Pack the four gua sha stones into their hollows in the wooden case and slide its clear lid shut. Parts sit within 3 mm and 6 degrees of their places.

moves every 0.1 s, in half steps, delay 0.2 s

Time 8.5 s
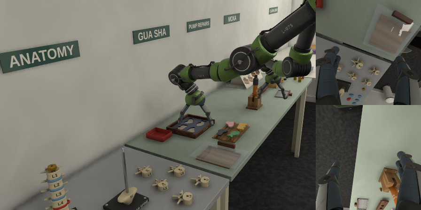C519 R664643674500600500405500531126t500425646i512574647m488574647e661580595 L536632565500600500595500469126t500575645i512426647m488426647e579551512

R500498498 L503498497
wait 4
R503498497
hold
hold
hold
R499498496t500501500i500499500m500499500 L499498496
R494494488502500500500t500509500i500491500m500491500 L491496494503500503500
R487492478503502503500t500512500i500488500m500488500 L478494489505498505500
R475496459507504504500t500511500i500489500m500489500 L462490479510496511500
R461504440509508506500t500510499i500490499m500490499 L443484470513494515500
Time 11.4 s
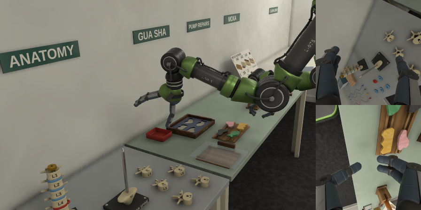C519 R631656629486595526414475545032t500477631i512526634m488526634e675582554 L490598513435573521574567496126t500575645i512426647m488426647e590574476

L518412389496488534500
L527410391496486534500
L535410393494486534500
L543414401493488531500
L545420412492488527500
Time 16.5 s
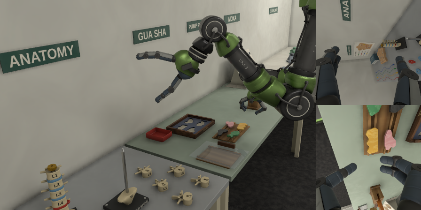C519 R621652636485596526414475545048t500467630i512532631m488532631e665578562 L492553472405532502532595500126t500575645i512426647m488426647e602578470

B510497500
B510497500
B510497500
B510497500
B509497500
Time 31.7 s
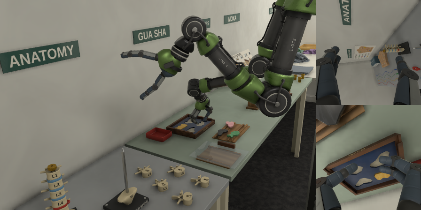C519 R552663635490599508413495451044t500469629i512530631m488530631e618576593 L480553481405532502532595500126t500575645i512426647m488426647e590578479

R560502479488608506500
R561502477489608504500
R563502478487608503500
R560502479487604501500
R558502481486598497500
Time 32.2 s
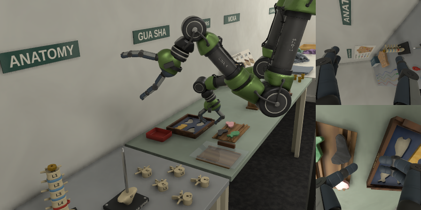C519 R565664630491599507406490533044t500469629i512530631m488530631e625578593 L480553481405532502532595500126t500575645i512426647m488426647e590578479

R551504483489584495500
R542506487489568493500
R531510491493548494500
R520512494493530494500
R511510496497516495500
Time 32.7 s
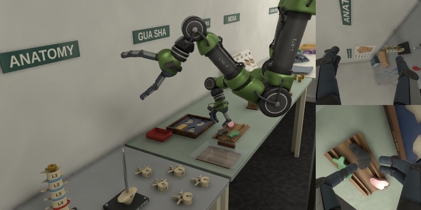C519 R578665626497600502455497589044t500469629i512530631m488530631e635579589 L480553481405532502532595500126t500575645i512426647m488426647e590578479

R504504499
hold
hold
hold
hold
hold
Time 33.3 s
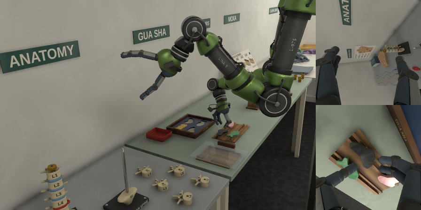C519 R580667625500600500464500593044t500469629i512530631m488530631e635579590 L480553481405532502532595500126t500575645i512426647m488426647e590578479

R502500500
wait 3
R500510498
R500522498
R500528498
R502526500
R502522500
R502518500
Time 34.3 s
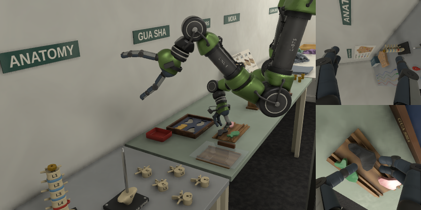C519 R580670625500600500464500593044t500469629i512530631m488530631e634579591 L480553481405532502532595500126t500575645i512426647m488426647e590578479

R502512500
hold
R502502499
hold
hold
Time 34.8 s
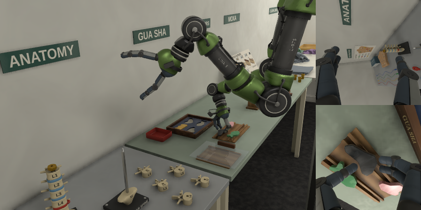C519 R580674625500600500464500593044t500469629i512530631m488530631e632579592 L480553481405532502532595500126t500575645i512426647m488426647e590578479

hold
Rt500504501i500495500m500496500
Rm500495500
Rt500505501i500495500m500495500
Rt500505500i500495500m500495500
Rt500506500i500495500m500495500
Rt500501500i500499500m500495500
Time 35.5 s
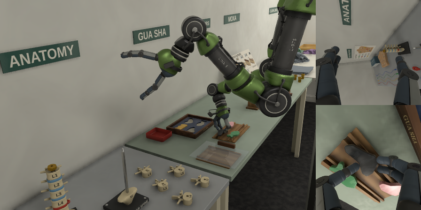C519 R580674625500600500464500593035t500473630i512525631m488525631e633579592 L480553481405532502532595500126t500575645i512426647m488426647e590578479

Rt500499499i500500499m500495499
Rt500504498i500497499m500498499
Rt500506497i500496498m500498498
Rt500506498
R500498500m500497499
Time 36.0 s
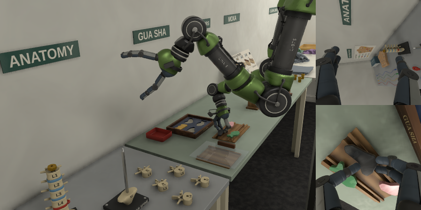C519 R580674625500600500464500593030t500476629i512523631m488522631e633579592 L480553481405532502532595500126t500575645i512426647m488426647e590578479

R500496500t500504499i500496499m500497499
R500492500m500496499
R500486500500498502500t500505498i500495498
R500480502501494504500t500506497m500496498
R494470507503484507500t500507497i500494498m500495498
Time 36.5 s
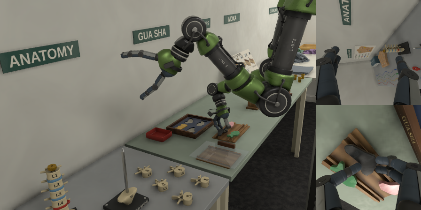C519 R580673625500600500464500593028t500477629i512523631m488522631e633579592 L480553481405532502532595500126t500575645i512426647m488426647e590578479

R487464511506472508500t500508497
R477460521508452510500t500508496
R468462532510434511500t500509496i500493498m500494498
R460466540513414507500i500492497m500493497
R453472544515402506500t500510495
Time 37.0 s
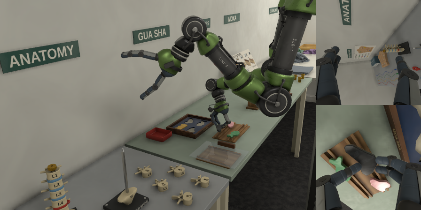C519 R576665629493600503440493580028t500477629i512523631m488522631e633579591 L480553481405532502532595500126t500575645i512426647m488426647e590578479

R452476546516394502500
R452480546515392499500t500511494i500491496m500492496
R455484545515390495500
R454488547514390493500
R454490547514390493500
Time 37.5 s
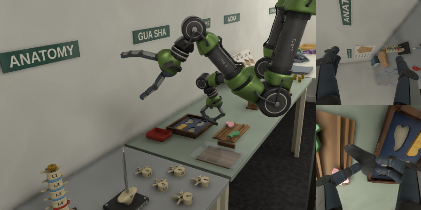C519 R565661639487599506402486511028t500477629i512523631m488522631e625578594 L480553481405532502532595500126t500575645i512426647m488426647e590578479

R455492545514390491500
R455496545512390491500
R457498545512390491500
R457502545511390490500
R457504545509390490500
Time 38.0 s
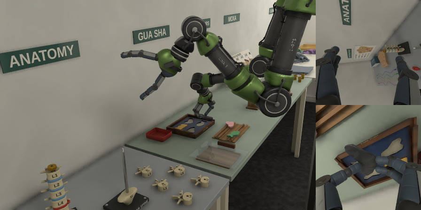C519 R555660649489599505422494438028t500477629i512523631m488522631e620576596 L480553481405532502532595500126t500575645i512426647m488426647e590578479

R459506546507390489500
R459510546506392491500
R459514544504394493500
R461518542502400492500
R467520535501414494500
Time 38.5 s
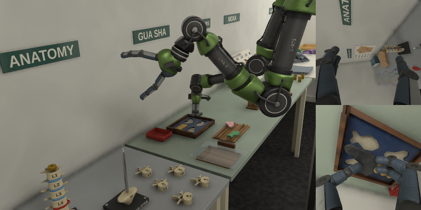C519 R545661659495600503495502400028t500477629i512523631m488522631e617575598 L480553481405532502532595500126t500575645i512426647m488426647e590578479

R472522531501432496500
R481522520499452498500
R489520512499470498500
R497512505499486498500
hold
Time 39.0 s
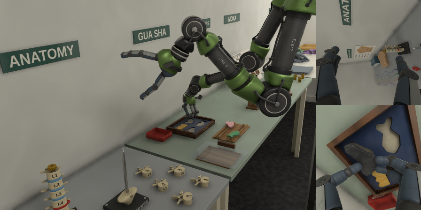C519 R538667666499600500552501414028t500477629i512523631m488522631e610571606 L480553481405532502532595500126t500575645i512426647m488426647e590578479

hold
hold
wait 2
R500506498
R500516498
R500522498
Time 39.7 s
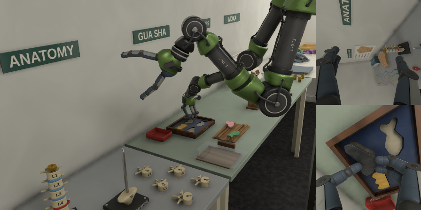C519 R538668667500600500553500415028t500477629i512523631m488522631e609571607 L480553481405532502532595500126t500575645i512426647m488426647e590578479

R502522499
R500516498
R502510499
R502504499
R502502499
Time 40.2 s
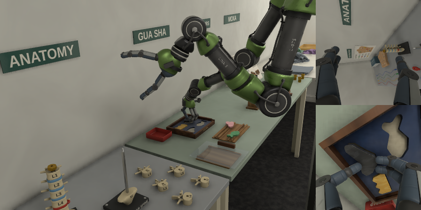C519 R538672666500600500553500415028t500477629i512523631m488522631e606569610 L480553481405532502532595500126t500575645i512426647m488426647e590578479

hold
R502500499
R502500499
R502502500
hold
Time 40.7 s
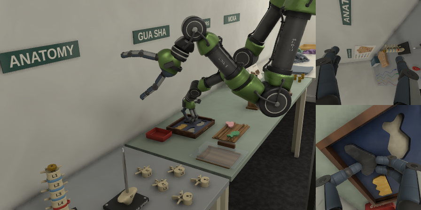C519 R538673666500600500553500415028t500477629i512523631m488522631e605568610 L480553481405532502532595500126t500575645i512426647m488426647e590578479

R502500499
R502500499
hold
hold
hold
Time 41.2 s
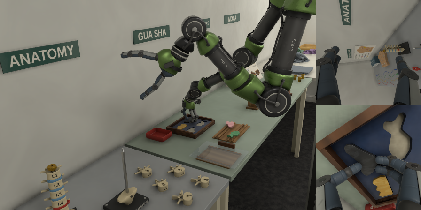C519 R538674666500600500553500415028t500477629i512523631m488522631e604567611 L480553481405532502532595500126t500575645i512426647m488426647e590578479

hold
hold
R502496499
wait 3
R502496499t500506497i500495498m500496498
R502494499t500501500i500499500m500499500
Rt500498500i500502500m500502500
R502494499t500497500i500503500m500503500
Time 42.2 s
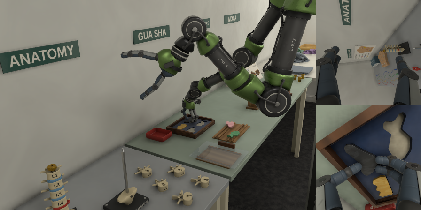C519 R538674666500600500553500415028t500477629i512523631m488522631e605568611 L480553481405532502532595500126t500575645i512426647m488426647e590578479

R502490499500502500500t500495500i500505500m500506500
R505482497500504500500t500491500i500508500m500509500
R513472495500512500500
R524462493500522500500
R542456489500538500500
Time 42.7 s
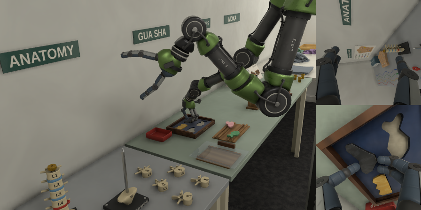C519 R538672666500600500552500414041t500470629i512529631m488529631e607570608 L480553481405532502532595500126t500575645i512426647m488426647e590578479

R555456484500556500500
R575460478500576500500
R588466475500590500500
R599474472500600500500
R603482471500606498500
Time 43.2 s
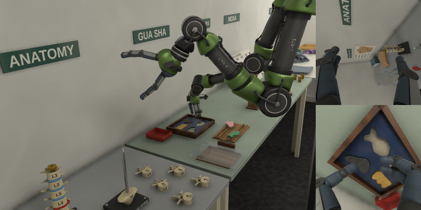C519 R549663663499600500514500401048t500467629i512532631m488532631e620576599 L480553481405532502532595500126t500575645i512426647m488426647e590578479

R605490471500610498500
R605494471499610498500
R605502471499610498500
R605506471499608498500
R599512474499602498500
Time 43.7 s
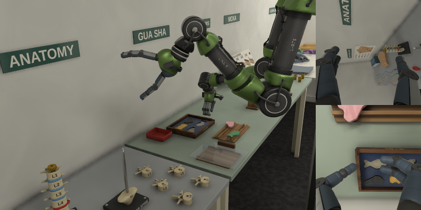C519 R572660657499600500437499423048t500467629i512532631m488532631e629578594 L480553481405532502532595500126t500575645i512426647m488426647e590578479

R590516474499592498500
R575520478498576500500
R559522483498562500500
R542522489498542500500
R524520493499526498500
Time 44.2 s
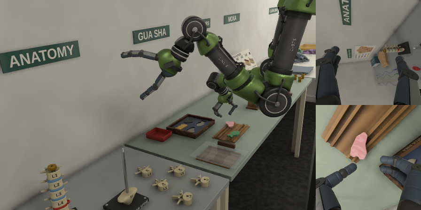C519 R592663651499600500401499483048t500467629i512532631m488532631e634579591 L480553481405532502532595500126t500575645i512426647m488426647e590578479

R513514497500512498500
hold
hold
hold
hold
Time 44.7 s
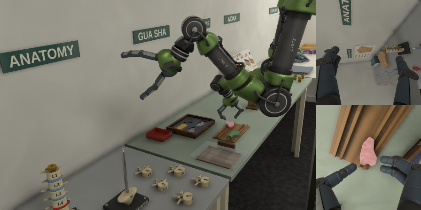C519 R596667650500600500400500500048t500467629i512532631m488532631e634579592 L480553481405532502532595500126t500575645i512426647m488426647e590578479

hold
R500500500
hold
hold
R500500498
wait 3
R502510500
R502520499
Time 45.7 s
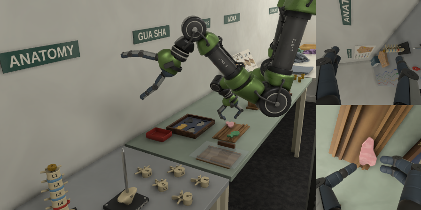C519 R596667650500600500400500499048t500467629i512532631m488532631e634579592 L480553481405532502532595500126t500575645i512426647m488426647e590578479

R502528499
R502528499
R502524500
R502516500
R502510500
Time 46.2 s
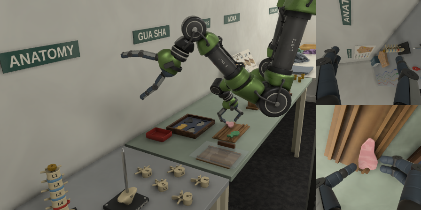C519 R596672650500600500400500499048t500467629i512532631m488532631e633579593 L480553481405532502532595500126t500575645i512426647m488426647e590578479

R502506499
hold
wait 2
Rt500504501i500496500m500496500
Rt500505501i500495500m500495500
Rt500505500
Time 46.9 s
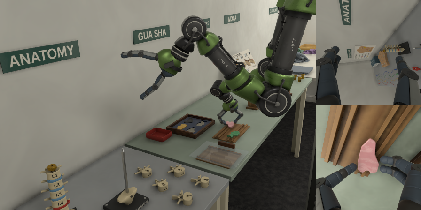C519 R596674650500600500400500500048t500467629i512532631m488532631e632579594 L480553481405532502532595500126t500575645i512426647m488426647e590578479

Rt500505500i500494500m500495500
Rt500501500i500494500m500499500
hold
Rt500503499i500499499m500498499
Rt500506497i500498498m500496498
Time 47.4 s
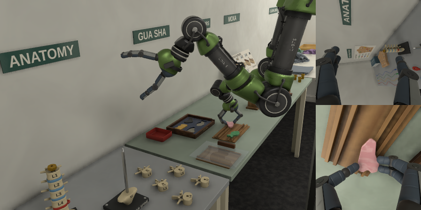C519 R596674650500600500400500499037t500472630i512525631m488527631e632579594 L480553481405532502532595500126t500575645i512426647m488426647e590578479

Rt500506498
R502498500t500504499
R502498500i500497499
R502496500t500504499m500496499
R500494500t500505498i500496499m500495499
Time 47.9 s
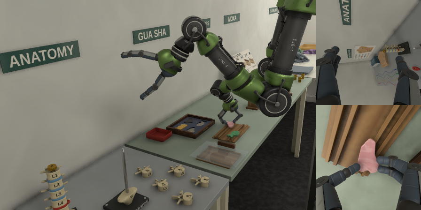C519 R596674650500600500400500499034t500475629i512525630m488527630e632579594 L480553481405532502532595500126t500575645i512426647m488426647e590578479

R500486500501502502500
R498478500501506502500t500506497i500495498
R490470498503518505500t500507497m500494498
R481464495504532507500t500508497i500494498
R467462492506552510500m500493498
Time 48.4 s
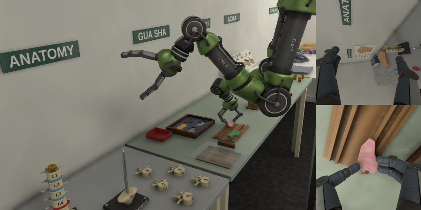C519 R595670650499600501400499504033t500475629i512524631m488526631e633579593 L480553481405532502532595500126t500575645i512426647m488426647e590578479

R455464490506570512500t500509496
R443468489503590513500i500493497m500492497
R438474486501602515500t500510495i500492497
R434478485497608514500
R434482483495610513500t500511495m500491497
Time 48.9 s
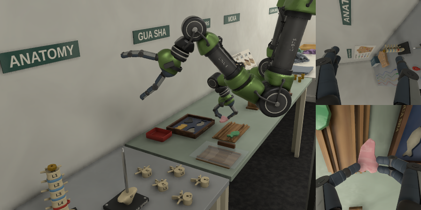C519 R586664648493599507414490549033t500475629i512524631m488526631e632579594 L480553481405532502532595500126t500575645i512426647m488426647e590578479

R434486483491612512500
R434488483491612512500
R435492481489612512500
R435494481489612512500
R435496479487612511500
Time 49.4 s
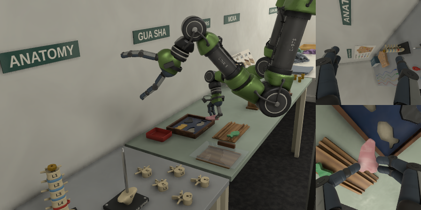C519 R571661645492599510482488598033t500475629i512524631m488526631e630578597 L480553481405532502532595500126t500575645i512426647m488426647e590578479

R435498479487614511500
R435500479488614509500
R435502479488614507500
R435506479488612506500
R435510479491612504500
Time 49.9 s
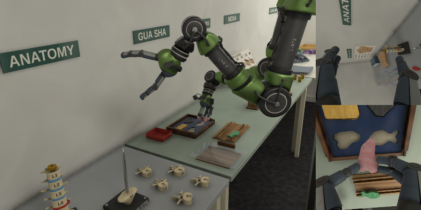C519 R556660640494600507564498577033t500475629i512524631m488526631e631578594 L480553481405532502532595500126t500575645i512426647m488426647e590578479

R437514479491608502500
R441516480494604501500
R448518484494590501500
R458520486496572501500
R469520491496550501500
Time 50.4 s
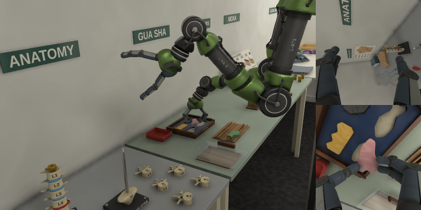C519 R542663636499600503600501504033t500475629i512524631m488526631e630579592 L480553481405532502532595500126t500575645i512426647m488426647e590578479

R481518494496532499500
R491512496
hold
hold
R502496500
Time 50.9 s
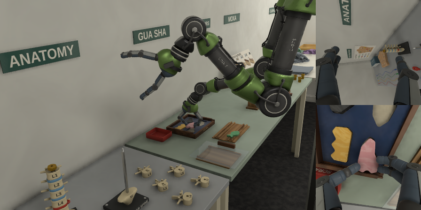C519 R537668634500600500596500473033t500475629i512524631m488526631e625578593 L480553481405532502532595500126t500575645i512426647m488426647e590578479

hold
R502500500
R502508500
R502516500500502500500
R504522501
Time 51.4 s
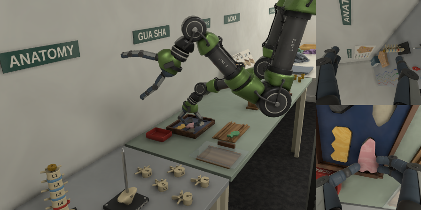C519 R537668634500600500596500473033t500475629i512524631m488526631e624578593 L480553481405532502532595500126t500575645i512426647m488426647e590578479

R502522499
R502518499
R502510499t500512494i500491496
R502506500
hold
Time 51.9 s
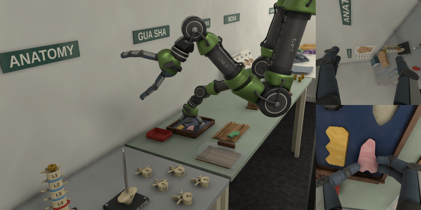C519 R537673634500600500596500472033t500475629i512524631m488526631e622577594 L480553481405532502532595500126t500575645i512426647m488426647e590578479

R502502500
hold
R502502499
R500502498
R500502498
